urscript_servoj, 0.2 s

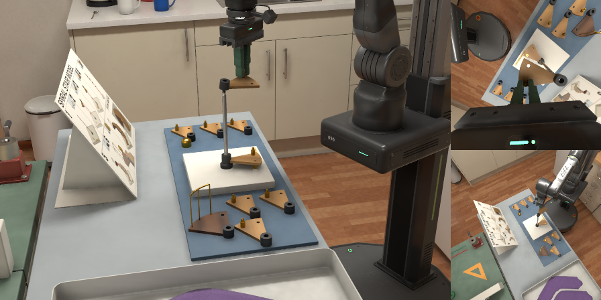R joints -2 21 84 0 76 76, 503 -48 1123, 0 0 -100, 96 28 0, 10. Torso joints 484. Base. Camera 1287 1057 1572, -49 -75 -44, -83 56 -3
servoj([-0.0390, 0.3591, 1.4628, -0.0010, 1.3208, 1.3279])
rq_move(233)
set_torso([0.484])
set_base([0.000, 0.000, 0.0000])

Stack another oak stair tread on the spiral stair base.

servoj([-0.0155, 0.3691, 1.4408, 0.0432, 1.3451, 1.2941])
rq_move(255)
set_base([0.000, 0.000, -0.0001])
